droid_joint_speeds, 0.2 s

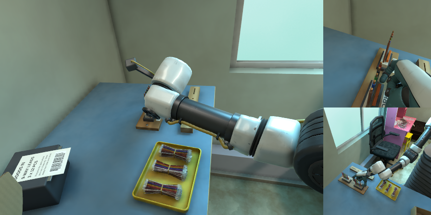R joints 26 4 68 -26 -59 85, 612 -332 39, 42 16 -90, 34 -94 0, 30, tips 16 16 107, 16 78 107, 6 44 68, -10 40 60, -21 40 55. Torso joints 404. Camera 259 66 415, 50 -64 -58, -82 -56 -10

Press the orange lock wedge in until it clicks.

[0.15, -0.04, -0.06, -0.07, -0.28, -0.18, 0.81, 0.008, 0.049, -0.003, 0.004, -0.052, 0.000, 0.000, -0.001, 0.018, 0.000, 0.000, 0.020, 0.000, -0.001, 0.009, 0.000]
